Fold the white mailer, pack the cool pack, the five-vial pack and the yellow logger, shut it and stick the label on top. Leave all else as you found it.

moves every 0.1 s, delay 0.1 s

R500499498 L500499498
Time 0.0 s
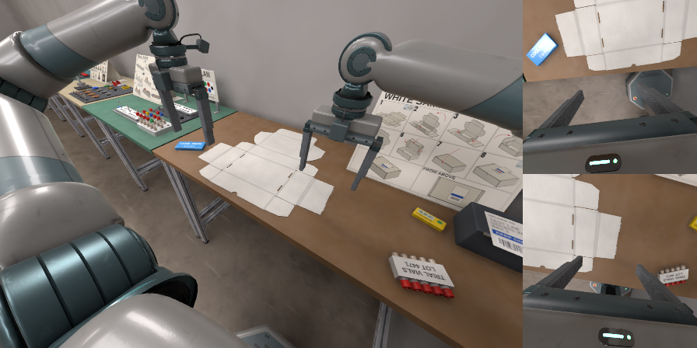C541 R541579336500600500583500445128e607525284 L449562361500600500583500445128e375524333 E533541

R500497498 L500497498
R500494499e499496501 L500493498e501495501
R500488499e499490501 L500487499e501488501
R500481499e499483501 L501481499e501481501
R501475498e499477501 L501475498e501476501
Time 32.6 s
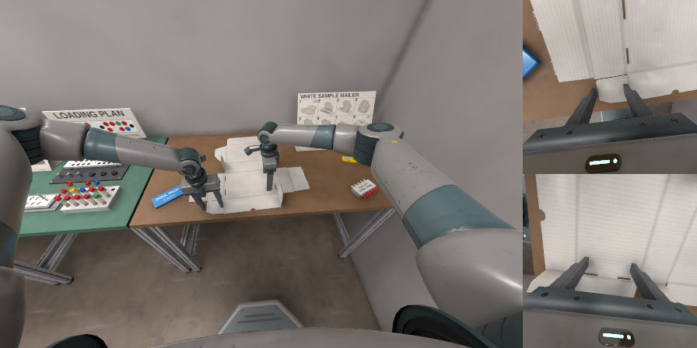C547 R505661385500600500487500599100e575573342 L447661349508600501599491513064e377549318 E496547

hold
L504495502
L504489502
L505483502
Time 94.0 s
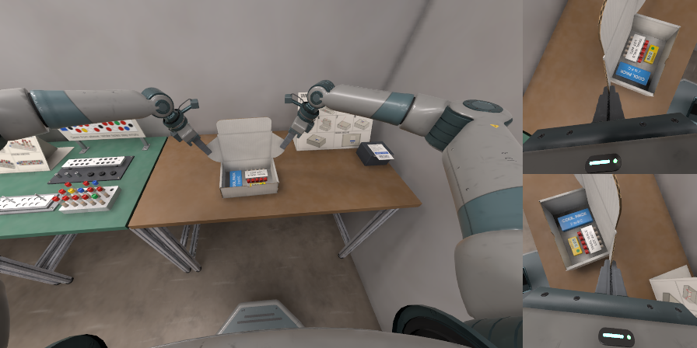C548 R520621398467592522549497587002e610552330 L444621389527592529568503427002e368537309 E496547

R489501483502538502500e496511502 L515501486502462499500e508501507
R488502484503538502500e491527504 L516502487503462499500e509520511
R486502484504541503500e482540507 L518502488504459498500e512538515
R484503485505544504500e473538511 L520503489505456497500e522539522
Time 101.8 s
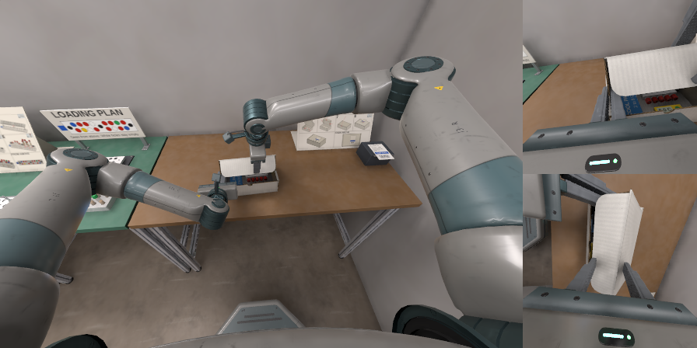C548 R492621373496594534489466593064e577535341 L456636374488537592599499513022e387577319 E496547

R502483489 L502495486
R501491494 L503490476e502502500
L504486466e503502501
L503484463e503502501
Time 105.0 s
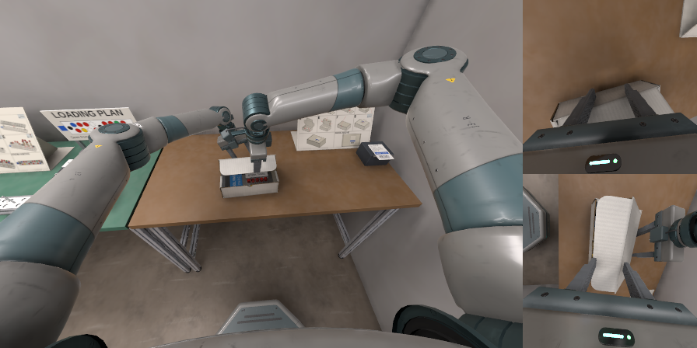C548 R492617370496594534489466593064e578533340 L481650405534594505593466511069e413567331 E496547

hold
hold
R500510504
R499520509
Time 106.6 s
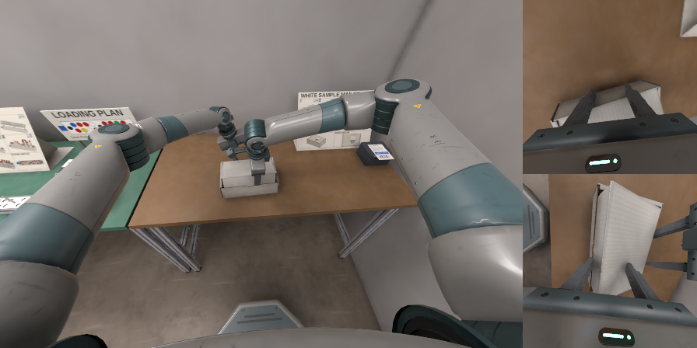C548 R492639372497597524488475596077e575548342 L480650405534594504593466511069e413568331 E496547

R501514486486500498500
R501513490490500499503
R500510494
R500507496496500500500
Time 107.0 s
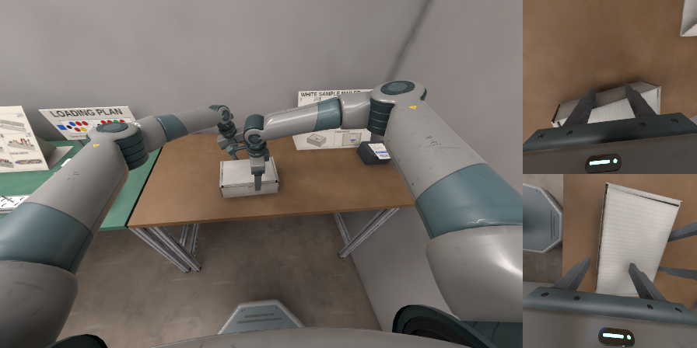C548 R493642369498599512488488599093e573549342 L480648405534594504593466511069e412567331 E496547

R500504497
hold
hold
hold
R502485492
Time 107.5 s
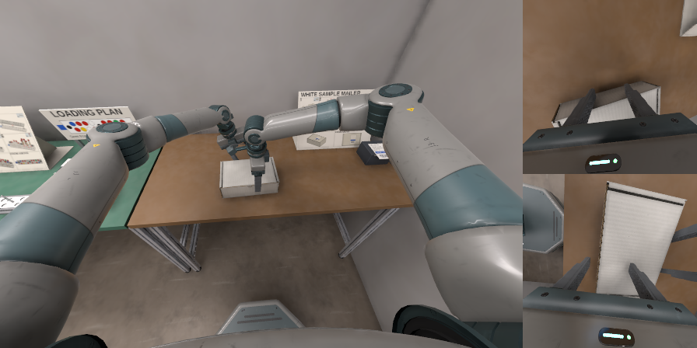C548 R493642369498599511488489599093e573550342 L480648405534594504593466511069e412567331 E496547

R506468488 L500496499500500500460
R523452488 L500480501500500502460
R543449491500500500460 L498459502500500504473
R565462499500500500460e559478483 L493437494499499508500
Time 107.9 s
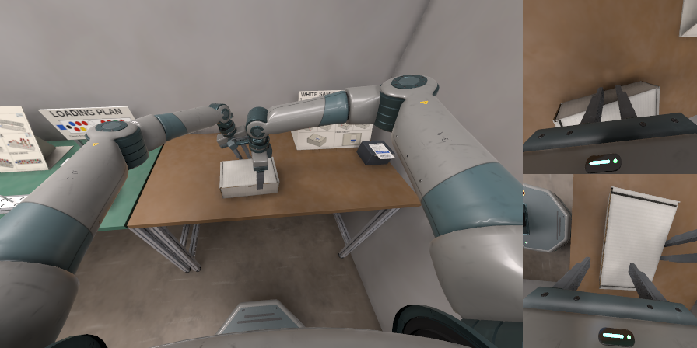C548 R499631366498599511488489599081e581543340 L481644405532595504594467511029e413564331 E496547

R579479506500500500460e569487477 L486426483498499512500
R587492511504501500484e575496471 L480434471498499514500
R589497513509501500500e577501465 L478452465498500514500
R589498513514501500500e578502458 L482473472498500510500
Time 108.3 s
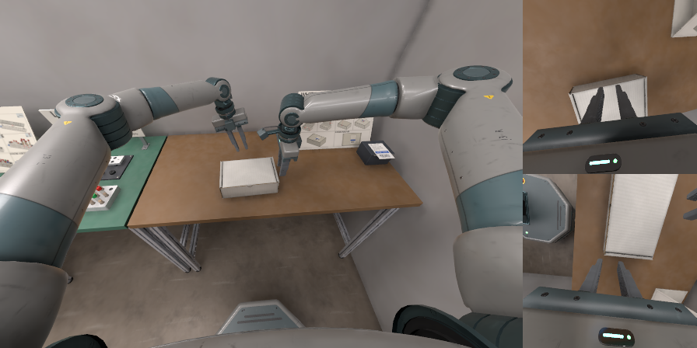C548 R525626369498599515489485598036e605539331 L475623399519598503597481512028e407547331 E496547

R588499514518501501500e578506451 L490487483
R588499514519501501500e577511444 L495496493
R589499514520501501500e573514438 L499499497499500501500
R589498514520501501500e568517433
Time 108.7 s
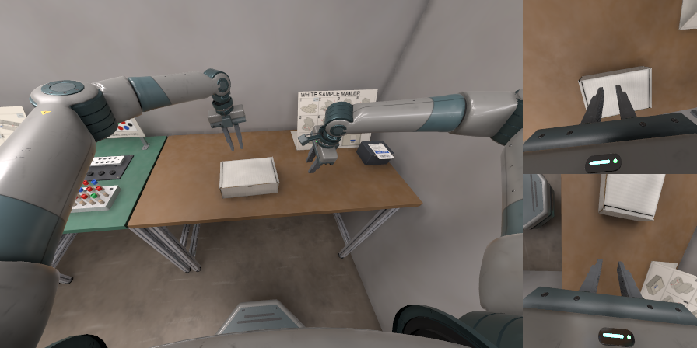C548 R554626374496594535490465593036e631542314 L472620395514599502598486512028e405544330 E496547

R588498514520501501500e561518430
R587497513520501501500e555520427
R587498513520501501500e547520427
R588498513520501501500
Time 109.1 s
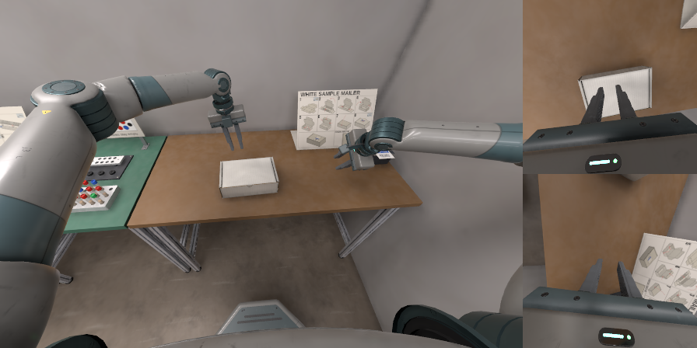C548 R583625380495583555492445583036e650548289 L472620395514599502598486513028e405544331 E496547

R589498513520501501500
R589498513520501501500
R589498514521501502500
R588498514521501502500
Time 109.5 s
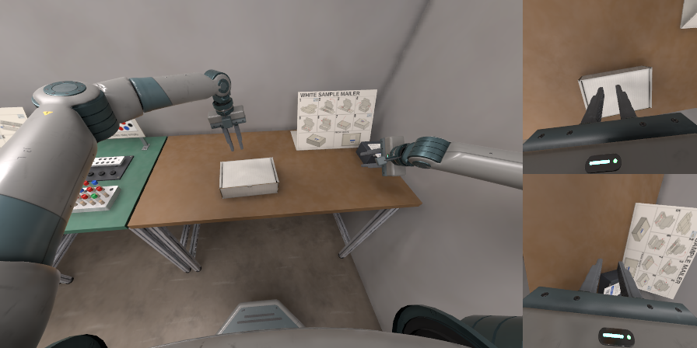C548 R612626385494569572494428569036e660554267 L472620395514599502598486512028e405544331 E496547

R585498513520500502500
R567499511517500501500
R547501508512500501500
R530503507509500500500
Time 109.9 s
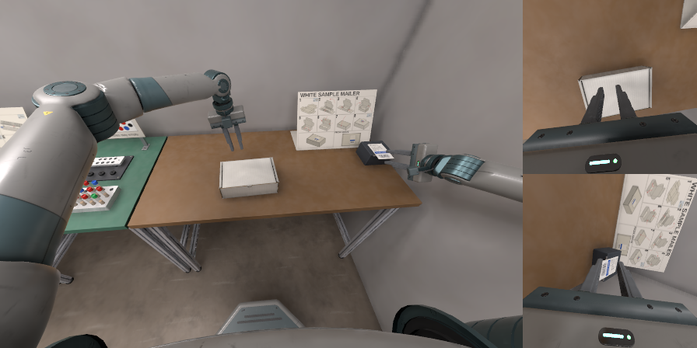C548 R636626389493553584495415553036e662556256 L472620395514599502598486512028e405544331 E496547

R524504506507501500500
R522505506507501500500
R521506505507501501500
R515508505507500501500
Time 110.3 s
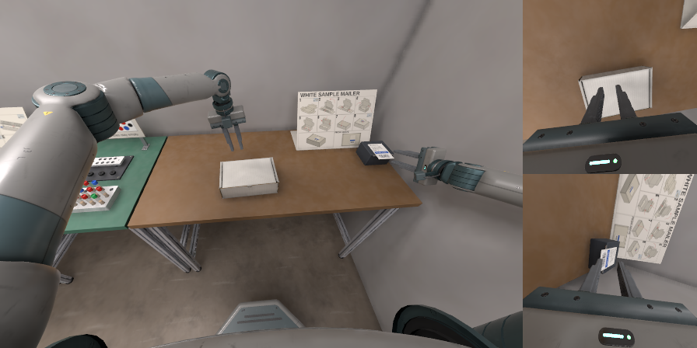C548 R645628391494546588496411546036e662557256 L472620395514599502598486513028e405544331 E496547

R508510504506500501500
R503512504506500500500
R500512504506500500500
R501512505507500500500
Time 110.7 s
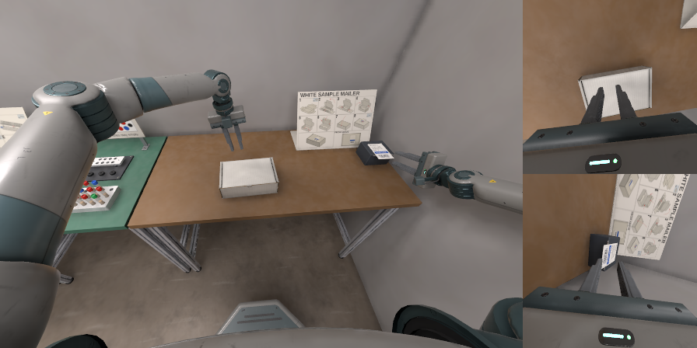C548 R647632393493540591497409540036e661561258 L472620395514599502598486512028e405544331 E496547

R501511504507500501500
R500509503
R499504501503500501500
R499500500
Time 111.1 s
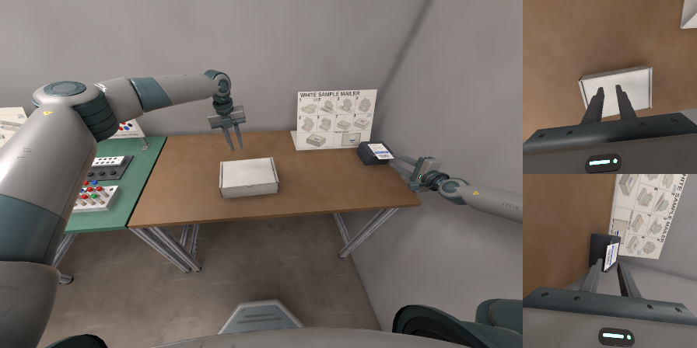C548 R648636394493535593498406535036e660565260 L472620395514599502598486513028e405544331 E496547

hold
hold
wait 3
R497498499
hold
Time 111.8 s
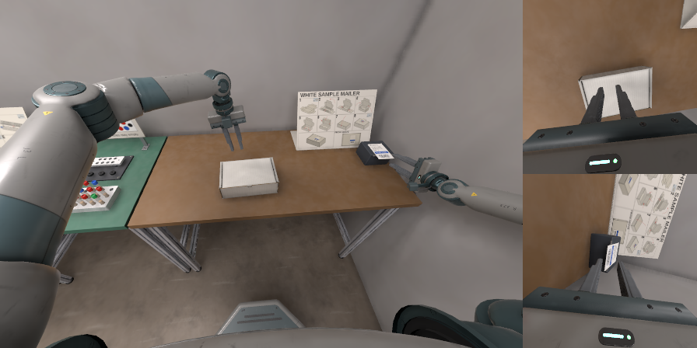C548 R648636394493534594498406534036e660565260 L472620395514599502598486513028e405544331 E496547

hold
R498498499
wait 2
R497502513
R496505525
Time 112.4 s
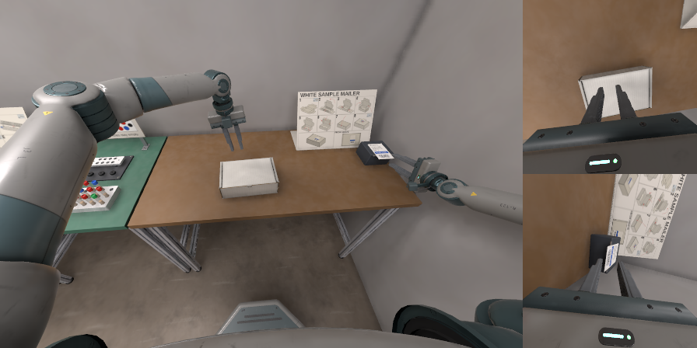C548 R647636395493535594498406534036e660566261 L472620395514599502598486513028e405544331 E496547

R495508533
R497509529500501500500
R498505518
R499501508500501500464
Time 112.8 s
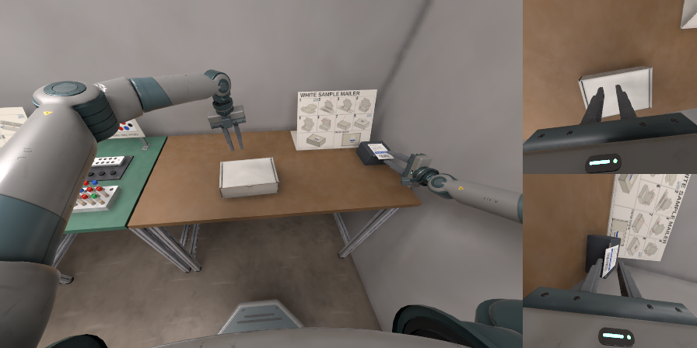C548 R646639404493534594498406534036e657572268 L472621395514599502598486513028e405544330 E496547

hold
hold
hold
hold
